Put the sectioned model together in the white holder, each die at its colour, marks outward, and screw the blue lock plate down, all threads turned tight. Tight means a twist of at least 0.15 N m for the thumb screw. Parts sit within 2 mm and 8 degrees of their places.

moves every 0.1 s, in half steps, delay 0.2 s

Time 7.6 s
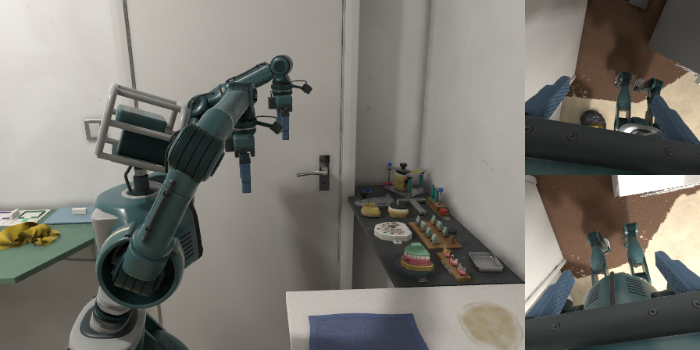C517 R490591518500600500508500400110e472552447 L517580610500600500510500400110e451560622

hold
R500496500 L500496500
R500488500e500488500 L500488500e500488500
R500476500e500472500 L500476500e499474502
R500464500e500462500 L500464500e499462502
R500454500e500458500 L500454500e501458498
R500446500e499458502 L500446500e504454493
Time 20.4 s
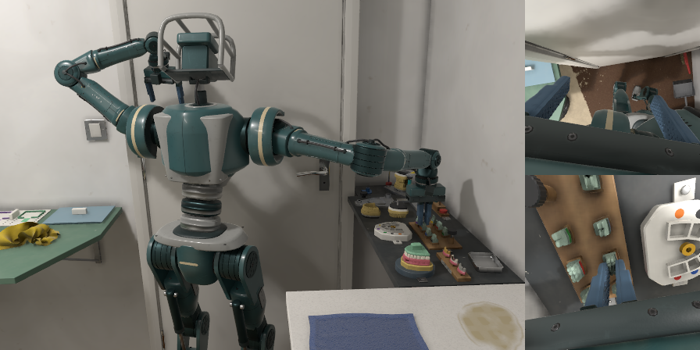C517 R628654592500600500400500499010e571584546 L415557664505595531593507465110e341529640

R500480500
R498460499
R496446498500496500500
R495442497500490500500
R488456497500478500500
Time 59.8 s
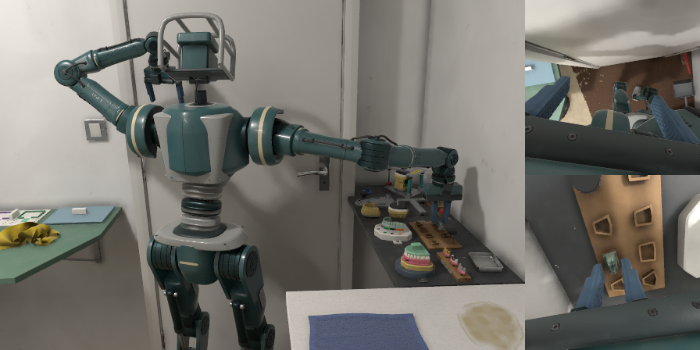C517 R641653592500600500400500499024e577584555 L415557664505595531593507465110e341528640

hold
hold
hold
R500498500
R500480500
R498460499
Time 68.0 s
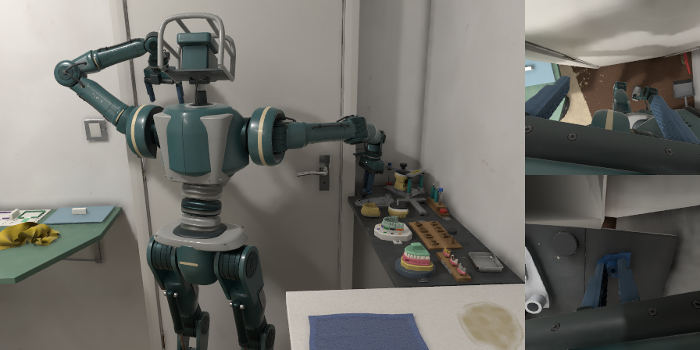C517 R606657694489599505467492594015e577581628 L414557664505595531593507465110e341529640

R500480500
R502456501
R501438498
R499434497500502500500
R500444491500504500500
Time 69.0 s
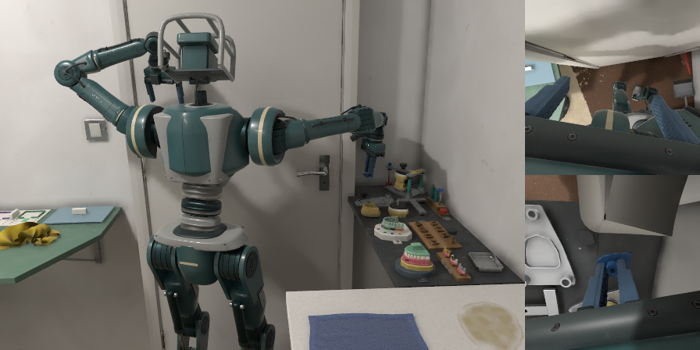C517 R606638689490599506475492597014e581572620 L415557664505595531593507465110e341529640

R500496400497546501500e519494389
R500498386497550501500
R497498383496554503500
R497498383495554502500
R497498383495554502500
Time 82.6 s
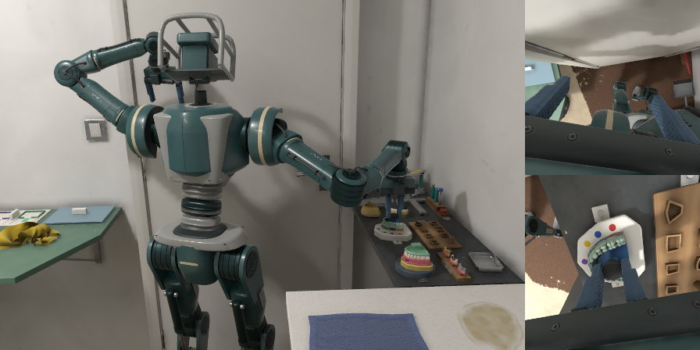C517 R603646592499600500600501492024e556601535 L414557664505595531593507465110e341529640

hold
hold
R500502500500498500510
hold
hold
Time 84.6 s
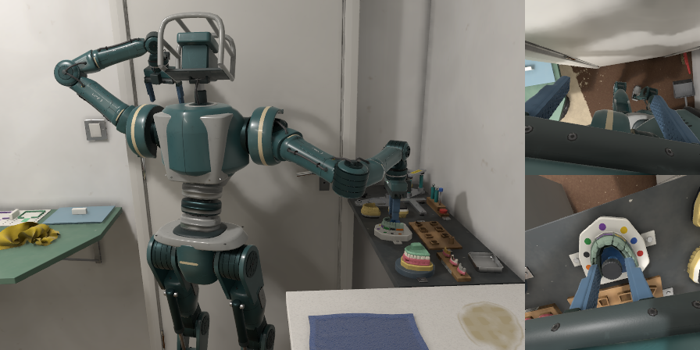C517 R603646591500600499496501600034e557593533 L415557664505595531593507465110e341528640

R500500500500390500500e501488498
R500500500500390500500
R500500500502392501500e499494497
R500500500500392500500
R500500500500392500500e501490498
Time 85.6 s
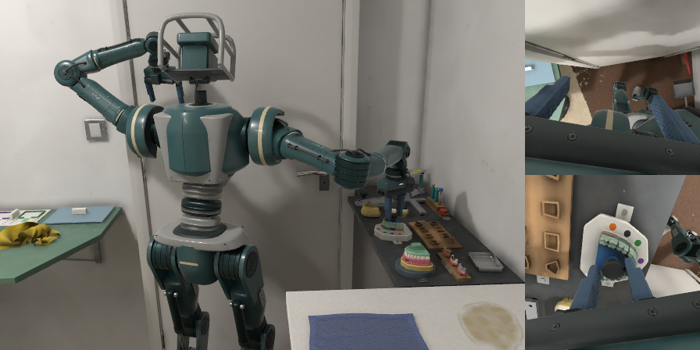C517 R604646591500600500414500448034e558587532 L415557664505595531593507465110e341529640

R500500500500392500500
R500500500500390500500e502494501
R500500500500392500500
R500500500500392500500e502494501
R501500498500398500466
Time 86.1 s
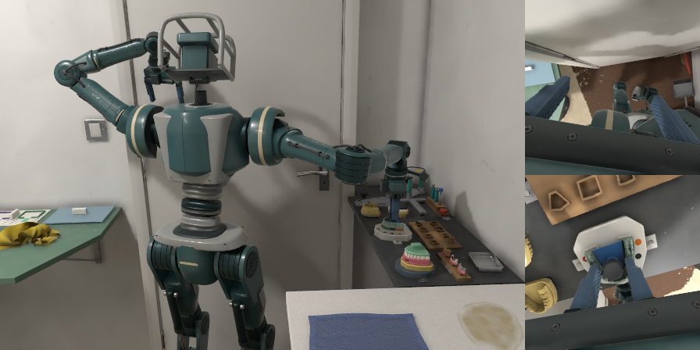C517 R604646591500600500501500400034e558584532 L415557664505595531593507465110e341529640

R501500498500438500500
R500500500498478499500
hold
R500500500500508500500e498508499
R500500500500550500500e496514498
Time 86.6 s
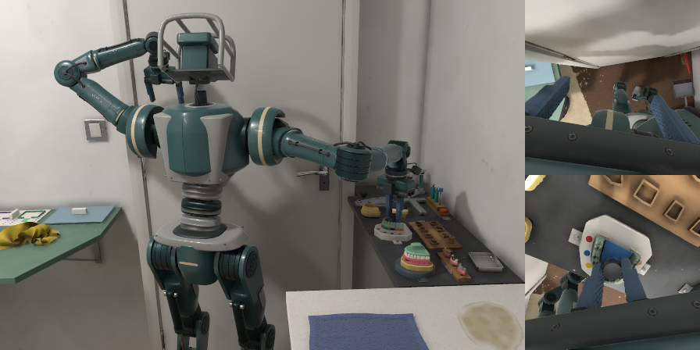C517 R604646591500600500565500424025e559582532 L414557664505595531593507465110e341529640

R500500500500594500500
R500500500500614500500e498506499
R500500500500616500500
R500500500500616500500e498508499
R500500500500616500500e496514498
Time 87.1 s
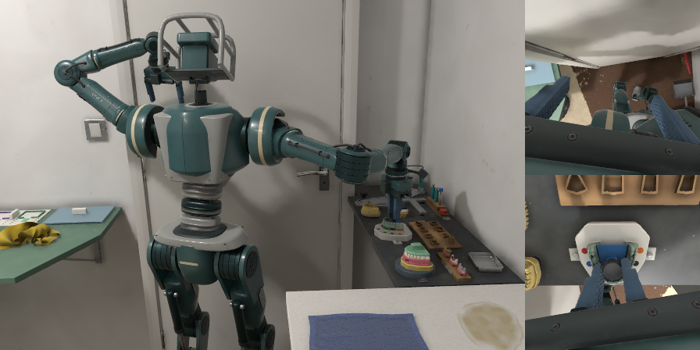C517 R604646591500600500512500401024e558584532 L415557664505595531593507465110e341529640

R500500500500616500500
R500500500500616500500e499510502
R500500500500616500500
R500500500500618500500e499512502
R500500500500618500500
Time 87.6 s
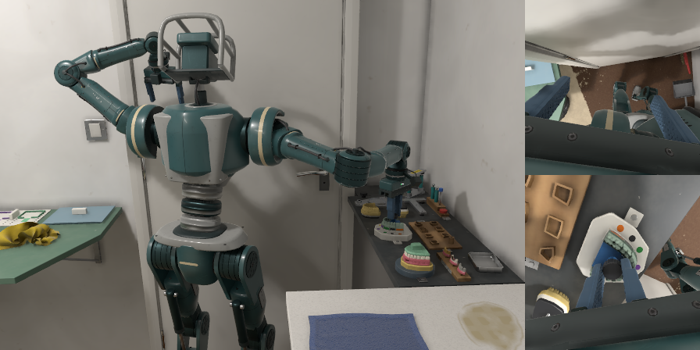C517 R604646591500600500417499445024e558587532 L414557664505595531593507465110e341529640

R502500501500616500500e499514502
R502500501500616500500
R502500501500618500500e499512502
R502500501500616500500e496518500
R502500501500616500500
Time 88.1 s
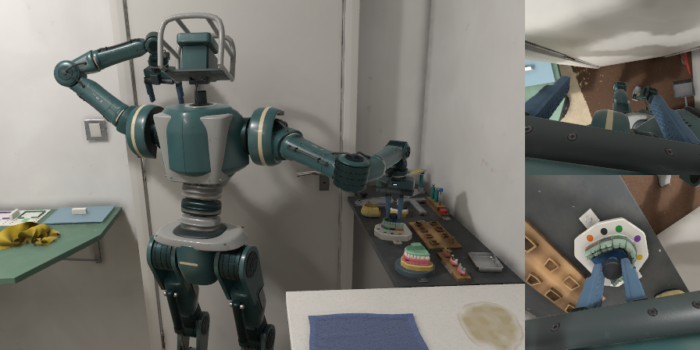C517 R603646591500600500414500550024e557590533 L414557664505595531593507465110e341529640

R502500501500616500500e497514501
R502500501501616498500e496520503
R502500501501616498500
R502500501500616500500e498516504
R502500501500616500500
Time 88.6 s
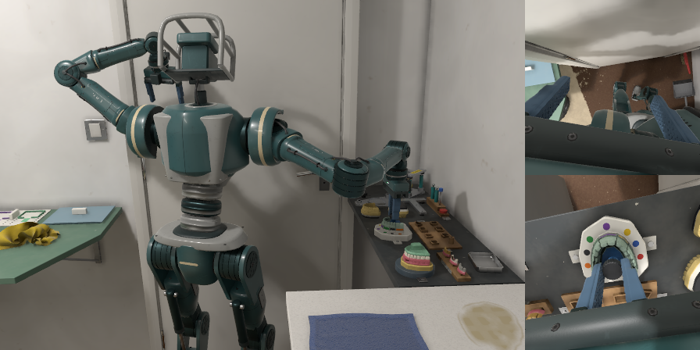C517 R603646591499600500506500600024e557594533 L414557664505595531593507465110e341529640

R502500501500618500500e499518506
R502500501500618500500e497522505
R500500500500616500500e496522505
R500500500500616500500
R500500500500608500500e497518505
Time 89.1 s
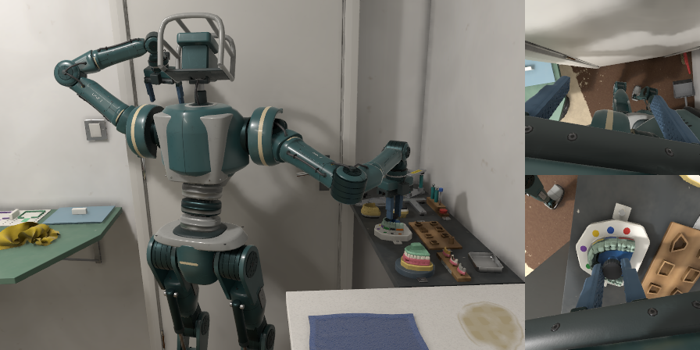C517 R603646591500600500592501539024e556598534 L414557664505595531593507465110e341529640

R500500500500568500500
R500500500500524500500
hold
hold
R500500500500500500510
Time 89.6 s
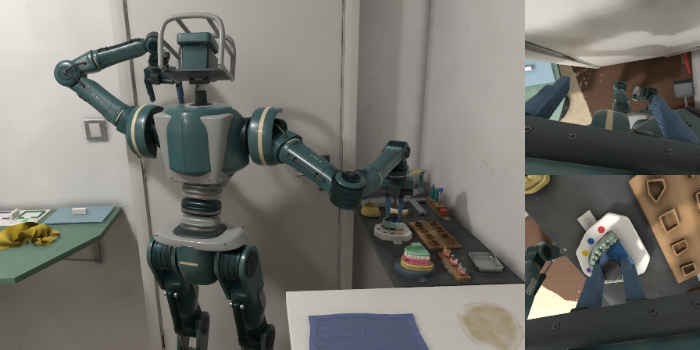C517 R603646592500600500594500467024e556602535 L415557664505595531593507465110e341529640

hold
hold
hold
R500500500500474500500
R500500500500426500500e502488496
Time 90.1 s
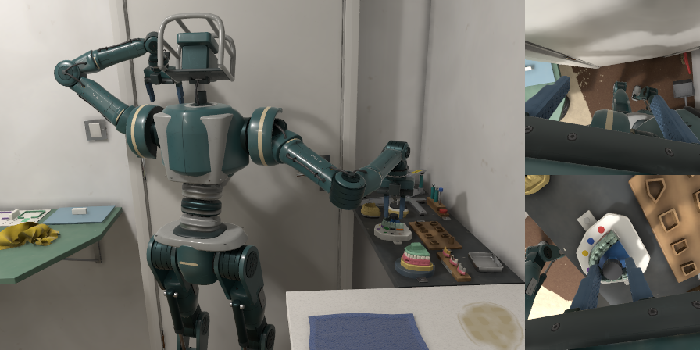C517 R603646592500600500594500466034e556602535 L415557664505595531593507465110e341529640

R500500500500394500500e502486496
R500500500500386500500
R500500500500384500500e503482495
R500500500500384500500
R500500500500382500500e502486496
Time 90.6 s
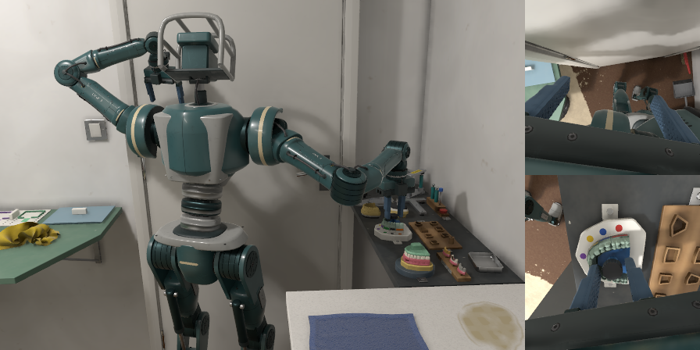C517 R603646592500600500594500535034e556598534 L415557664505595531593507465110e341528640

R500500500500382500500
R500500500500384500500e502484496
R500500500500384500500e501490498
R500500500500384500500
R500500500500384500500e503488499
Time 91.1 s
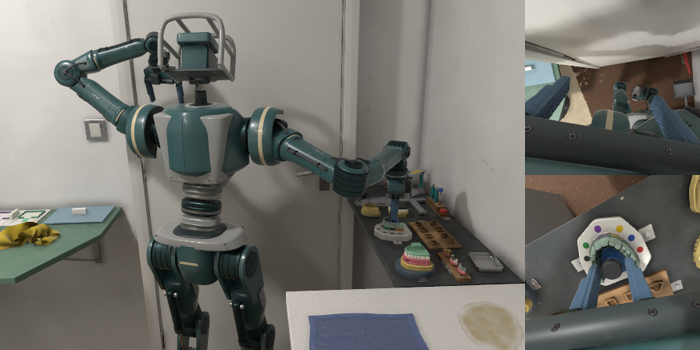C517 R603646591499600499511501599034e557593533 L415557664505595531593507465110e341529640

R500500500500384500500
R500500500500384500500e501490498
R500500500500384500500
R500500500500384500500e501490498
R500500500500384500500
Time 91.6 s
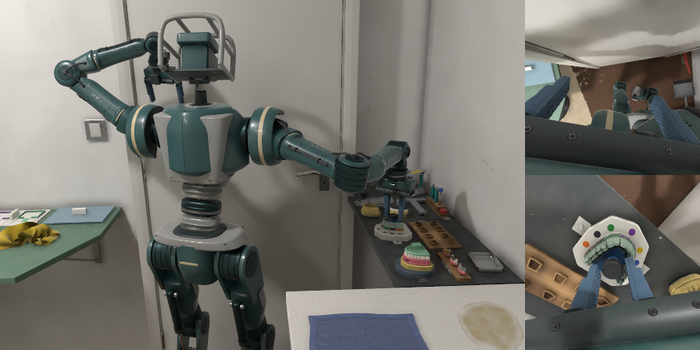C517 R604646591500600499416500554034e558590533 L414557664505595531593507465110e341529640

R500500500500384500500e499492497
R500500500500384500500
R500500500500384500500e502492501
R500500500500384500500e502494501
R500500500500384500500e502494501
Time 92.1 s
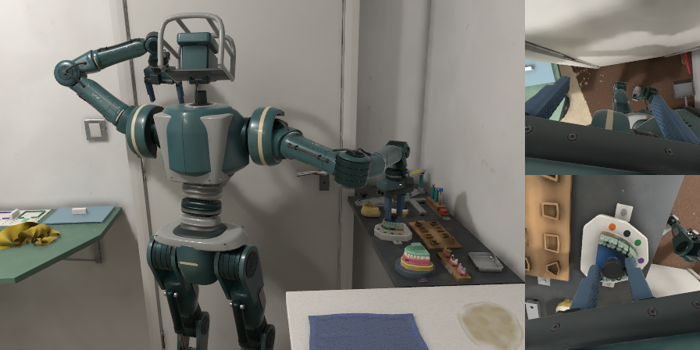C517 R603646591500600499414500449034e558586532 L415557664505595531593507465110e341529640

R500500500500382500500
R500500500500384500500e502492501
R500500500500384500500
R500500500500384500500e502492501
R500500500498410499466
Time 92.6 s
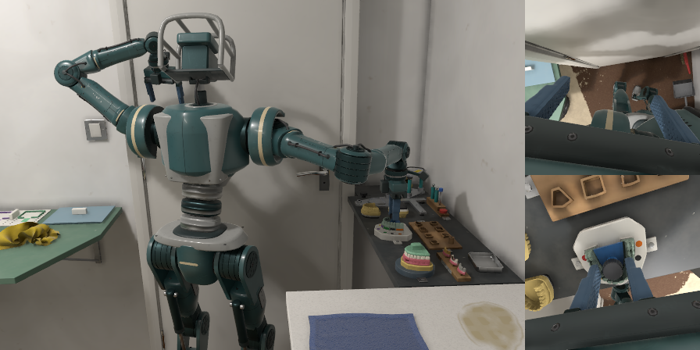C517 R604646591500600500507500400034e558584532 L414557664505595531593507465110e341529640

R501500498498458499500
hold
hold
R500500500500526500500e498508499
R500500500500574500500
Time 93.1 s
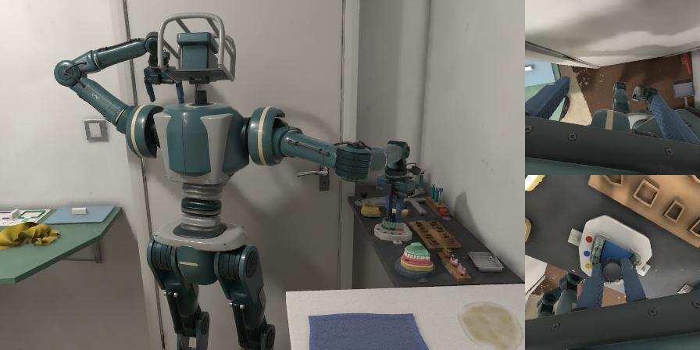C517 R604646591500600500565499424024e558582532 L415557664505595531593507465110e341529640

R500500500502606501500e501510503
R500500500502614501500e496512498
R500500500502616501500e496510498
R500500500502616501500e496510498
R500500500500618500500e496514498
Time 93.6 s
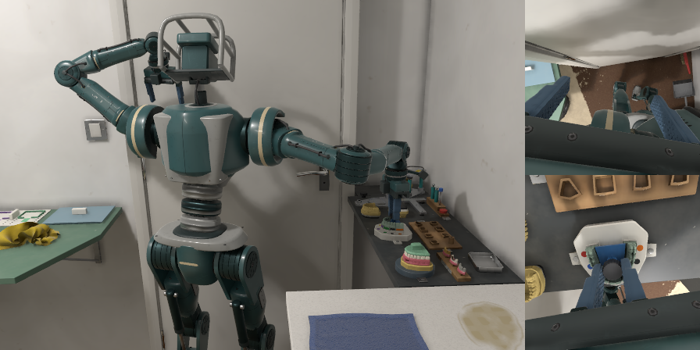C517 R604646591500600499501499400024e558585532 L414557664505595531593507465110e341529640

R500500500500616500500
R500500500500616500500e498506499
R500500500500616500500e499512502
R500500500500616500500
R502500501500616500500e499512502
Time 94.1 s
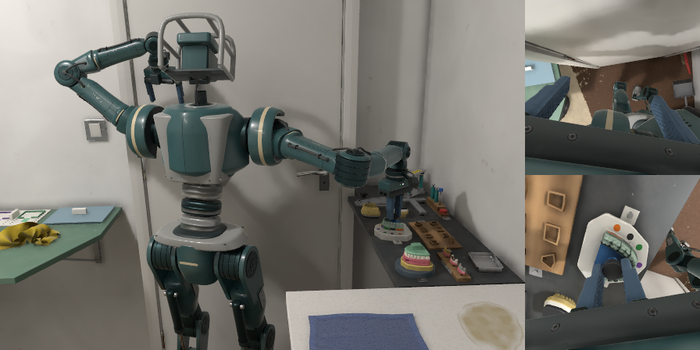C517 R604646591499600500411499454024e558587532 L414557664505595531593507465110e341529640

R502500501500616500500
R502500501500618500500e497514501
R502500501500616500500e497516501
R502500501501616498500e496516500
R502500501501618498500
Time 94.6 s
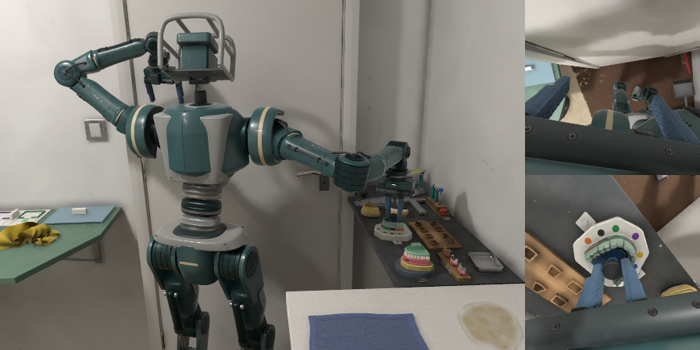C517 R603647591499600500420500559024e557590533 L414557664505595531593507465110e341529640

R502500501500618500500e500514504
R502500501500616500500
R502500501500616500500e498518504
R502500501500616500500
R502500501500616500500e496518503
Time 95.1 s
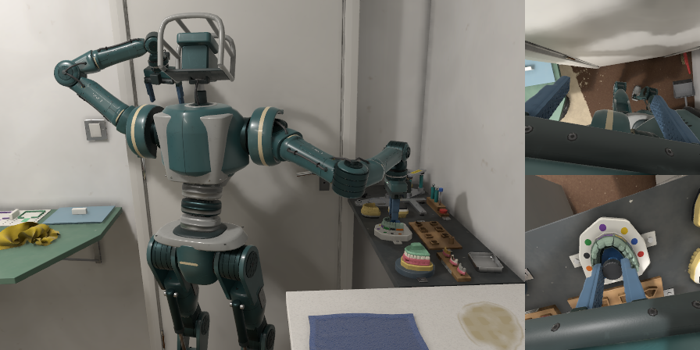C517 R603647591499600500517500599024e557594533 L414557664505595531593507465110e341529640

R502500501498616499500e497522505
R502500501498616499500
R500500500500618500500e497518505
R500500500500618500500e494524504
R500500500500590500500
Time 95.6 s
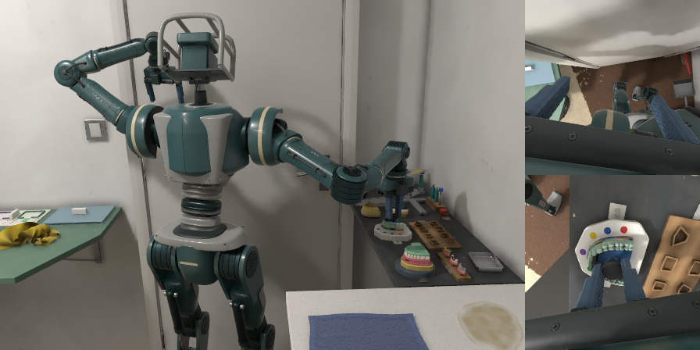C517 R603647592500600499596500529024e556598534 L414557664505595531593507465110e341529640

R500500500500542500500
hold
hold
R500500500500500500510
hold
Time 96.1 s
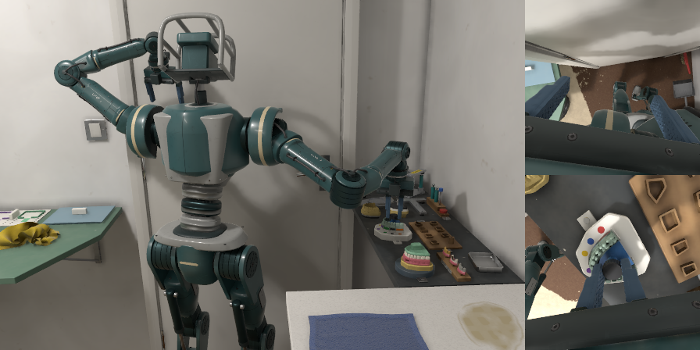C517 R603647592500600499594500467024e556601535 L415557664505595531593507465110e341529640

hold
hold
R500500500500492500500
R500500500500450500500e501496498
R500500500500406500500
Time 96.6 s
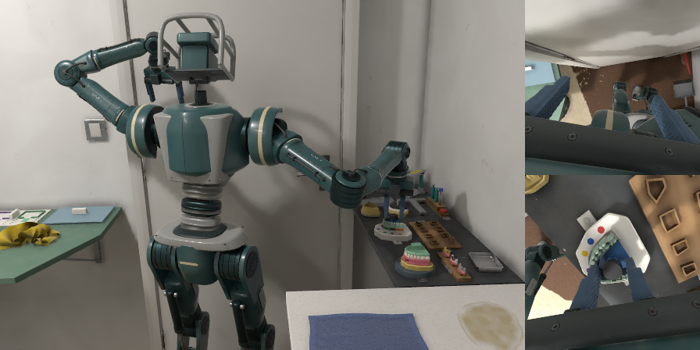C517 R603647592500600499594500466034e556601535 L415557664505595531593507465110e341529640

R500500500500388500500e503480495
R500500500500384500500e502486496
R500500500500384500500
R500500500500384500500e502484496
R500500500500384500500
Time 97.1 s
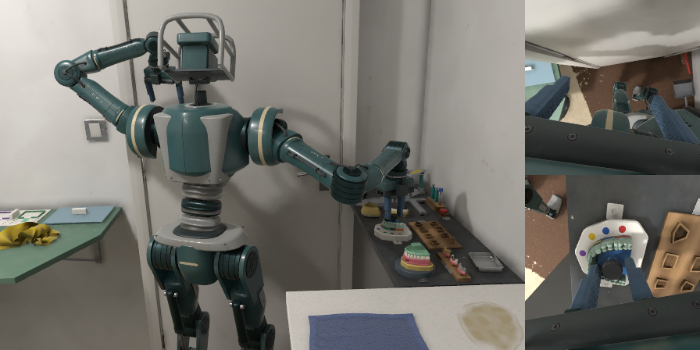C517 R603647591500600499589501545034e556598534 L415557664505595531593507465110e341529640

R500500500500384500500e500486496
R500498500500384500500
R500500500500384500500e503488499
R500500500500384500500
R500500500500384500500e501490498
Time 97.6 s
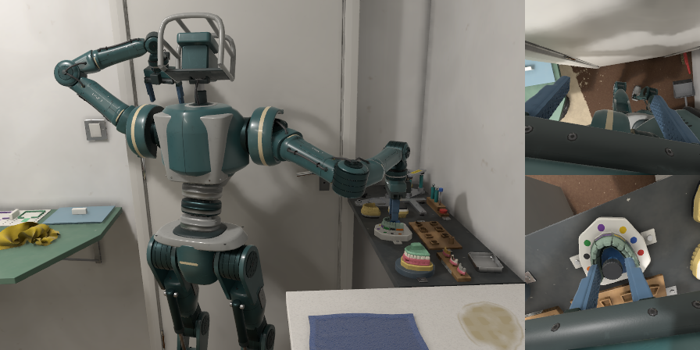C517 R603647591500600500500500600034e557593533 L415557664505595531593507465110e341529640

R500500500500384500500
R500500500500384500500e501490498
R500500500500384500500
R500500500500384500500e499492497
R500500500500384500500
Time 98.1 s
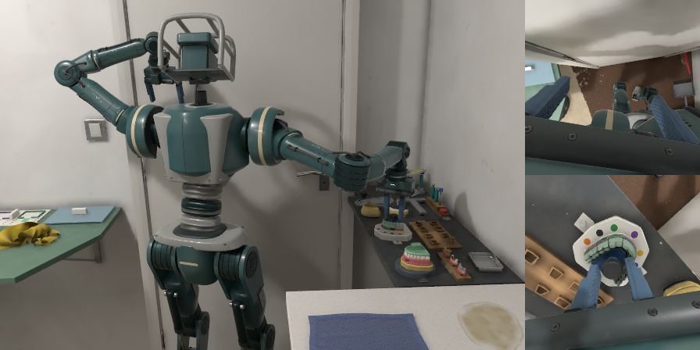C517 R603647591500600499411500545034e558589532 L415557664505595531593507465110e341529640

R500500500500382500500e502492501
R500500500500384500500
R500500500500384500500e502494501
R500500500500384500500
R500500500500384500500e502494501
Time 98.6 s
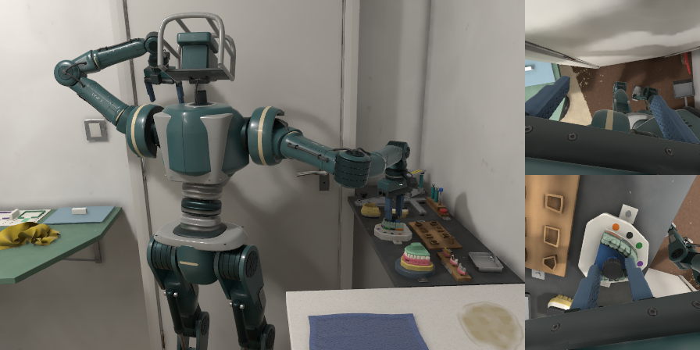C517 R603647591500600500420500440034e558586532 L415557664505595531593507465110e341528640

R500500500498384499500
R500500500500384500500e502494501
R500500500500384500500
R501500498500392500466e502492501
R500500500500432500500
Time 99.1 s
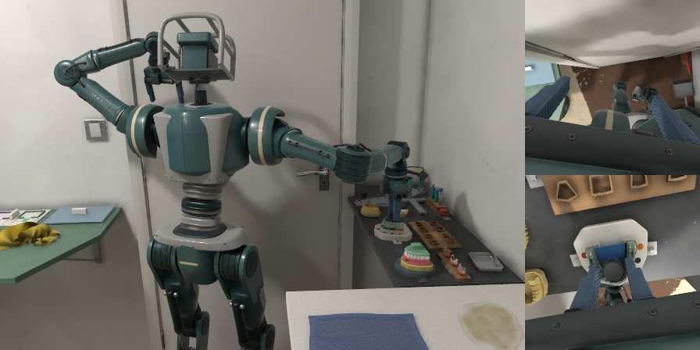C517 R604647591500600500518500402034e558584532 L414557664505595531593507465110e341529640

R500500500500476500500
hold
R500500500500508500500
R500500500500550500500e498508499
R500500500500594500500
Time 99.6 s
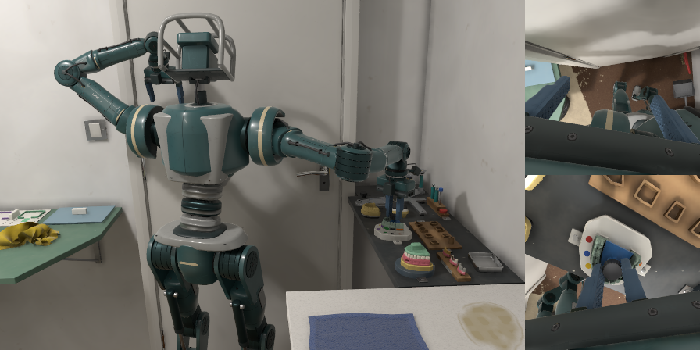C517 R604647591500600500565500424024e558583532 L415557664505595531593507465110e341529640

R500500500500612500500e501510503
R500500500500614500500
R500500500500616500500e501508503
R500500500500616500500e499512502
R500500500500616500500
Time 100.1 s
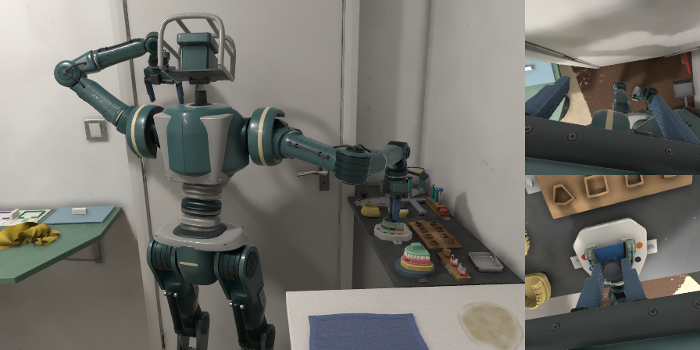C517 R604647591500600500490500400024e558584532 L415557664505595531593507465110e341529640

R500500500500616500500e501510503
R500500500500614500500
R500500500500616500500e499514502
R501500503500616500500
R502500501502616501500e497516501
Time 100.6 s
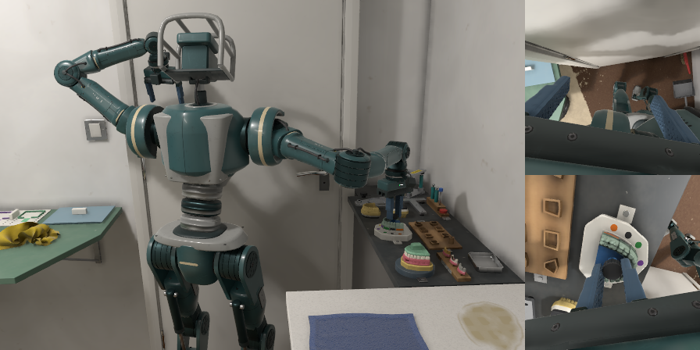C517 R603647591500600499407500463024e558587532 L414557664505595531593507465110e341529640

R502500501502616501500
R502500501500616500500e499510502
R502500501500616500500e497514501
R502500501501616498500e496516500
R502500501501616498500e496516500
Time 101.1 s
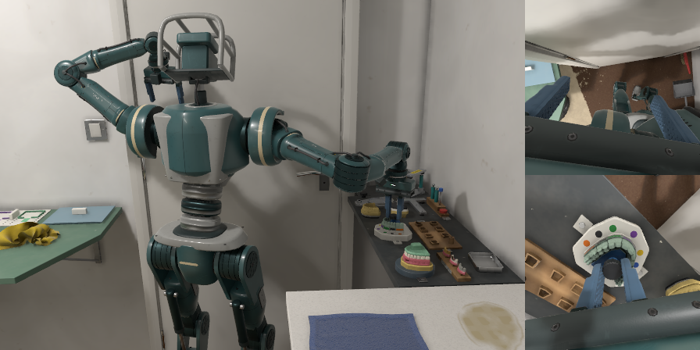C517 R603647591499600499425500566024e557590533 L414557664505595531593507465110e341529640

R502500501500610500500
R502500501500580500500e499510502
R502500501500550500500
R502500501500536500500
R502500501500534500500
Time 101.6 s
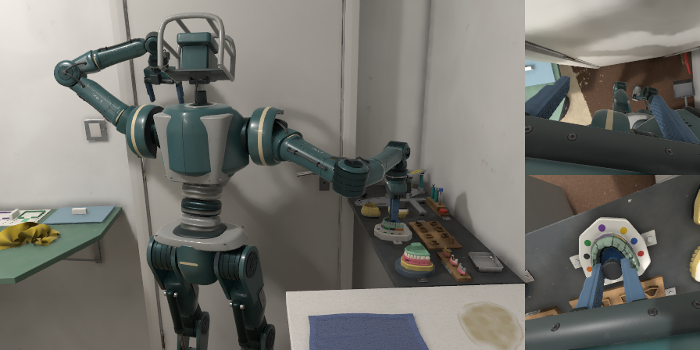C517 R603647591499600500513500599024e557594533 L414557664505595531593507465110e341529640

R500500500500534500500e497508501
R500500500500532500500
R500500500500532500500
R500500500500534500500
R500500500500534500500e499508502
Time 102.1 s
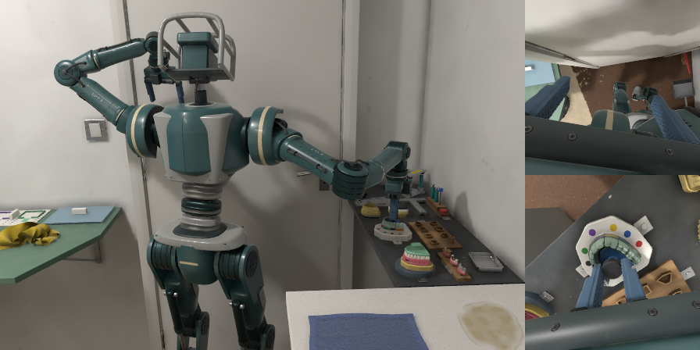C517 R604647591499600500544501590025e557595533 L415557664505595531593507465110e341528640

R499500502500534500500
R499500502500534500500
R500500500500534500500
R500500500500532500500e497510501
R500502500500532500500
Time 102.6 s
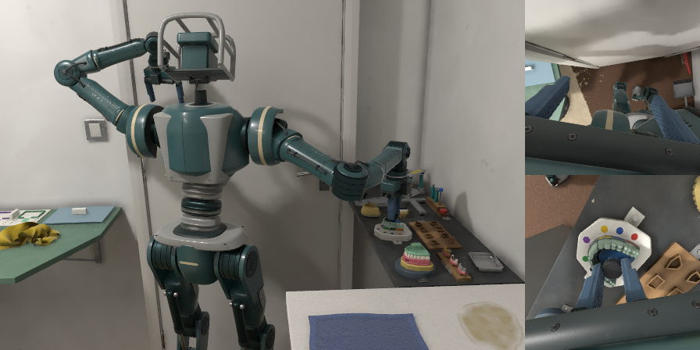C517 R603647591499600500569501572025e557596534 L414557664505595531593507465110e341529640

R500502500500534500500
R500502500500532500500
R500502500500520500500
hold
hold
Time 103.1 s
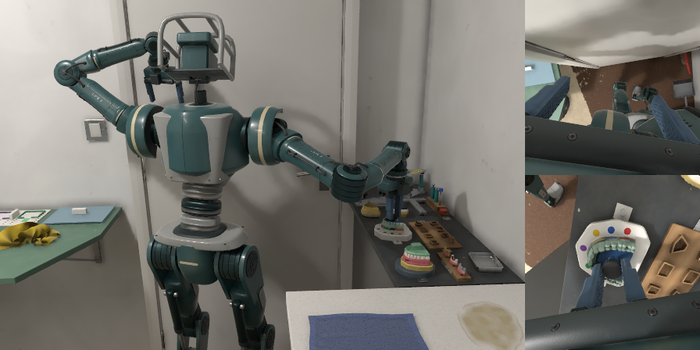C517 R603647591500600500587501549024e556597534 L414557664505595531593507465110e341529640

R500502500500502500510
hold
hold
hold
R500496500500500500507
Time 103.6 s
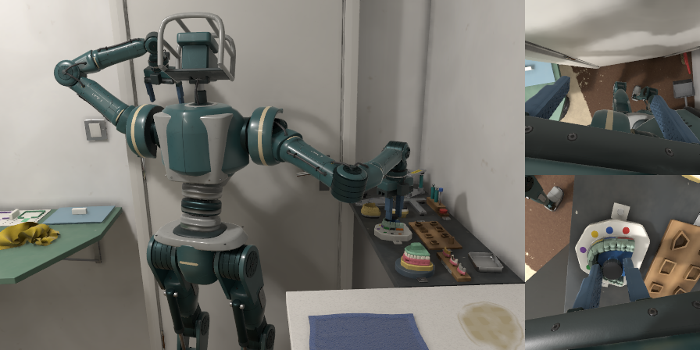C517 R603647591500600499589501546034e556597534 L415557664505595531593507465110e341529640

R500480500
R503462499500498500511
R507448495500496500500e507466495
R510442489500494500515e510446494
R519442480500488500500e504446491
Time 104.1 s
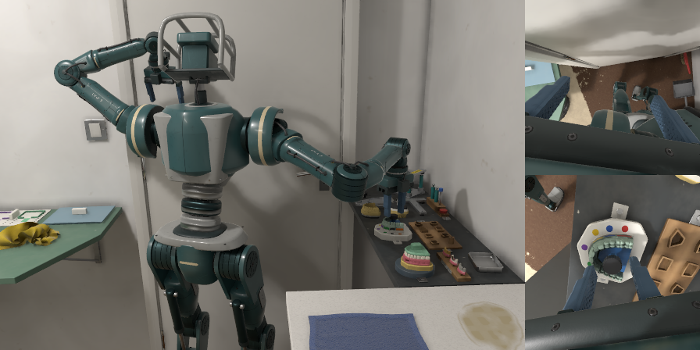C517 R604643591500600500589501546050e557596534 L415557664505595531593507465110e341529640

R528444471500482500518e503458495
R536444462500476500500e504456497
R540444459500474500512e504444497
R532456467500478500500e503458499
R522470477500486500500e503476499
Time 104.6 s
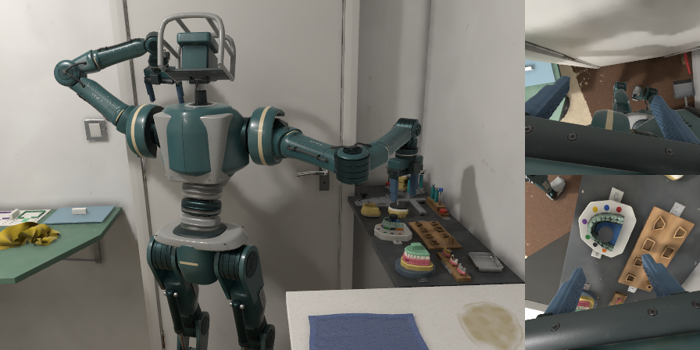C517 R610626585500600500581500558079e558583532 L415557664505595531593507465110e341529640

R512484488500494500500e499484502
R504496495
hold
hold
hold
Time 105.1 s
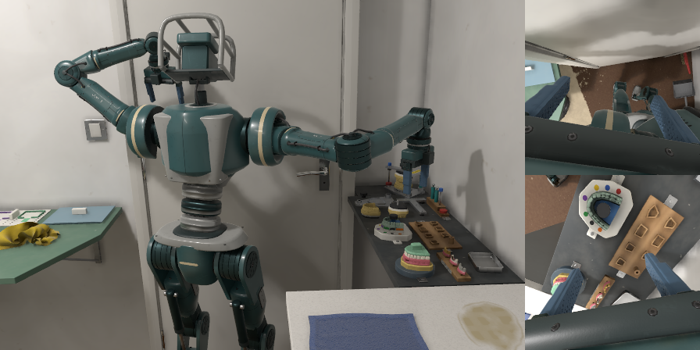C517 R615619579499600500574501567085e558575532 L415557664505595531593507465110e341529640

hold
hold
hold
hold
hold
